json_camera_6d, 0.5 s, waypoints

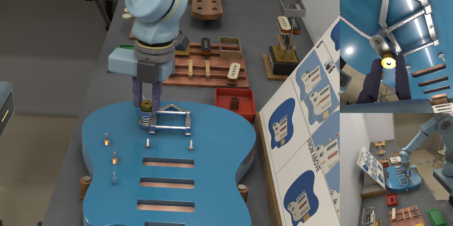R -30 -19 1002, -4 86 50, 95 19 -24, 22. Base. Camera 583, 4 -86 -50
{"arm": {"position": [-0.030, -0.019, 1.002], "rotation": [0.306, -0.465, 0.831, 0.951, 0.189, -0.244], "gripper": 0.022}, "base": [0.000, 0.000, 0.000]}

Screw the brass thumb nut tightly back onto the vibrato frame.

{"arm": {"position": [-0.038, -0.016, 0.996], "rotation": [0.979, -0.065, 0.191, 0.197, 0.502, -0.842], "gripper": 0.013}, "base": [0.000, 0.000, 0.000]}
